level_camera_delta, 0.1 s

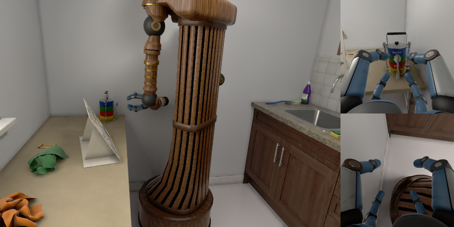R 260 796 1932, 54 83 15, -34 37 -86, 126, tips 0 -73 179, 73 0 179, 0 73 179, -73 0 179. L -307 497 1858, -99 4 -14, -13 -69 71, 74, tips 0 47 179, 46 0 179, 0 -47 179, -47 0 178. Base. Camera 1447, 1 30 95, 100 -5 0

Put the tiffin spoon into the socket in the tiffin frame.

done
